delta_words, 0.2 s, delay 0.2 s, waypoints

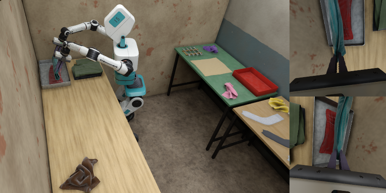R -718 1143 1788, -42 89 -18, -82 -46 -35, 10. L -632 1143 1555, -42 89 -18, 82 46 34, 7. Base. Camera 2134, 7 66 75, 99 -11 0

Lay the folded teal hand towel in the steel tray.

R left 57 down 14 away 23 tipnear 1 tipleft 3 close 3 L left 56 down 14 away 23 tipnear 1 tipleft 3 close 3 B500500500
